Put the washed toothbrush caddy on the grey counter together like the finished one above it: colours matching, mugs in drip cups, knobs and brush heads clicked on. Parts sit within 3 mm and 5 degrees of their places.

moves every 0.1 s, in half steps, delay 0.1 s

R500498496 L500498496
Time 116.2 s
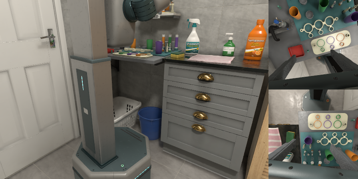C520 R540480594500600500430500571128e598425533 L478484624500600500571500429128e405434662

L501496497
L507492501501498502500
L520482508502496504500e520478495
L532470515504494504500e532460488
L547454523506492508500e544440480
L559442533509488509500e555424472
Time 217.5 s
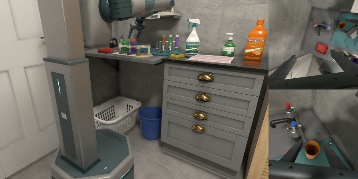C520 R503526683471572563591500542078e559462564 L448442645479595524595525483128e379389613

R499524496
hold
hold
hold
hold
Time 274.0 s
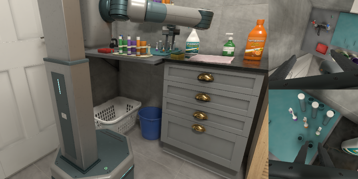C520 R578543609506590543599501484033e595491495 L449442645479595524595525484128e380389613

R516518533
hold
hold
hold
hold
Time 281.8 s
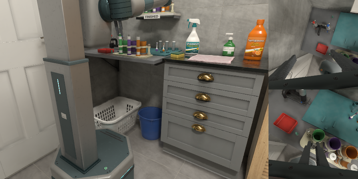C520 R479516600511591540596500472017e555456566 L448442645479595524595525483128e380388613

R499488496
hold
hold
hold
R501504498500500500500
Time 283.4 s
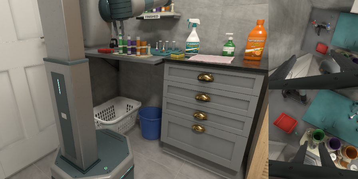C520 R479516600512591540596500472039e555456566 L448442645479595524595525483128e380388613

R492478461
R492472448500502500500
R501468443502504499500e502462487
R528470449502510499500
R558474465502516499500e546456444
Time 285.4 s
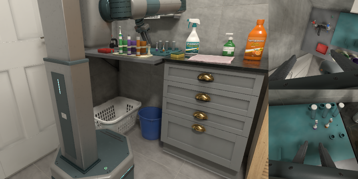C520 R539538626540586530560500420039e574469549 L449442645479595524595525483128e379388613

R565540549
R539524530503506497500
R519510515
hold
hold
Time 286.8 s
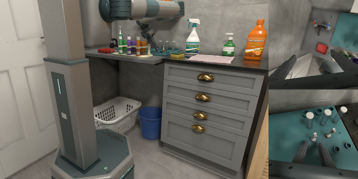C520 R552546636545585528553500415039e573476551 L448442645479595524595525483128e379388613

R536520522
R527514515
hold
hold
hold
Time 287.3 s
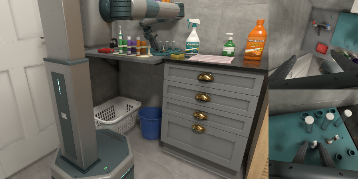C520 R557550640545585528554499416039e573478551 L449442645479595524595525483128e379388613

R499498498
hold
R499498498500500500461
hold
R499498498
hold
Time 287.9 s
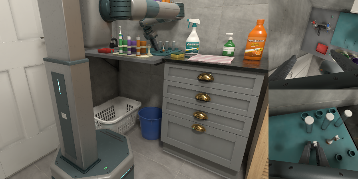C520 R557550640545585528554499416017e573478551 L449442645479595524595525483128e379388613

R499494498
R499478498e498486501
R497456497502500499500e501472498
R485438486e503460495
R470426471
R447420449502502499500
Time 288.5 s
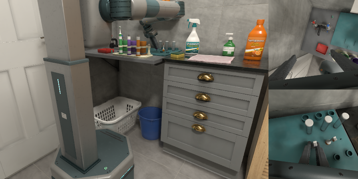C520 R557545640545585528554500416017e573475550 L449442645479595524595525483128e379389613

R427414432
R411416421
R402420413
R397426410498502501500e478428511
R397428408e467406514
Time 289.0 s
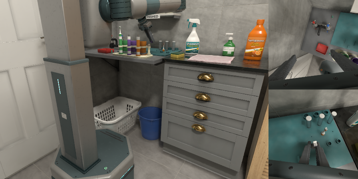C520 R543529628545584530553501415017e573465549 L449442645479595524595525483128e379389613

R396430406498504501500e456380513
R395434405e448384516
R393436403e438378515
R393438403496504501500e432388517
R392442401e426394517
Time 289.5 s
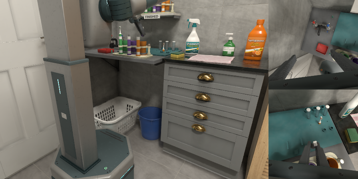C520 R520514608546584529552501415017e563439552 L448442645479595524595525483128e380388613

R392448401e416390513
R398462408e415406516
R408480417498502501500e420430520
R431504438
R456520459499502502500
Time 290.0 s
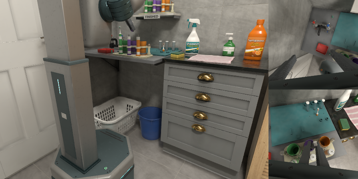C520 R501506590546584528551500414017e547422556 L448442645479595524595525484128e380389613

R476522478499502502500
hold
hold
hold
hold
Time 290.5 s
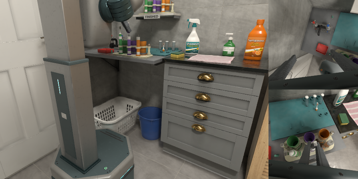C520 R497509587545585527550500414017e544423558 L449442645479595524595525483128e380389613

hold
R501504498
R503510497
R501516496
R501518496
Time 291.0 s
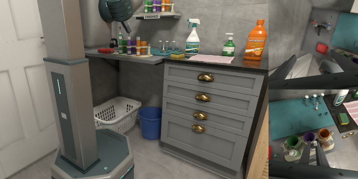C520 R497510587545585527550500414017e545423558 L448442645479595524595525483128e380389613

R499520496
R501522498
R501524498
R501528498
R501530498
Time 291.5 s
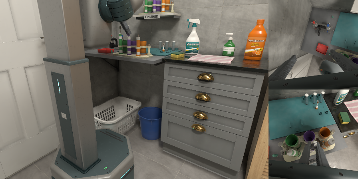C520 R497514587546585527550500414017e544426561 L448442645479595524595525483128e380389613

R501532498498500501500
R501528498
hold
hold
hold
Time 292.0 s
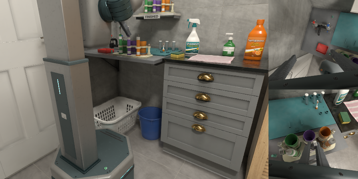C520 R496516587547584527550500413017e543427562 L448442644479595524595525484128e380389613

R503506497
R503492497
R503488497
hold
R499488496
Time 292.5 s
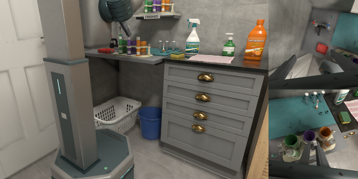C520 R497515587546585526550500414017e544427561 L449442645479595524595525483128e380389613

hold
hold
hold
R501504498502500499500
R501508498
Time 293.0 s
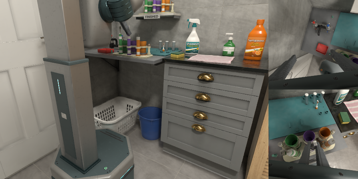C520 R497514587546585526550500414017e544426561 L448442645479595524595525483128e380389613

hold
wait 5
R501500496
hold
hold
hold
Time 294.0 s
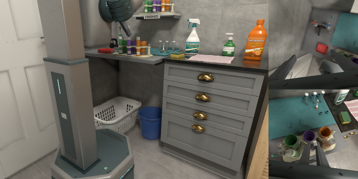C520 R497515587546584527550500414017e544427561 L448442645479595524595525483128e380389613

R501498496502500499522
hold
hold
R499500498
R491494492
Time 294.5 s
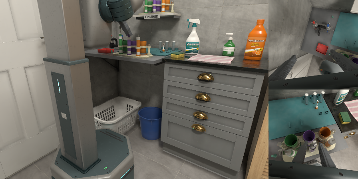C520 R497515587546584528550501414039e544427561 L448442645479595524595525483128e380389613

R478486484
R466478477498500499500e466474506
R459472475
R473470481499502498500
R501472498500504500500
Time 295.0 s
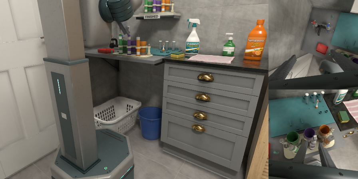C520 R492512584547584527550500414039e539424562 L448442645479595524595525483128e380389613

R539474517501506502500
R576478535501510502500
R599488549499514502500
R612502560499518502500
R615520567499522502500
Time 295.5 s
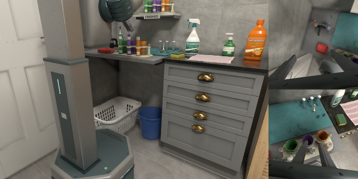C520 R502508589547585524545500411039e546423557 L449442645479595524595525483128e380389613

R612538572501524502500e566554478
R608552573501526502500
R604562575501528502500
R601568576501530502500
R599572576501530502500
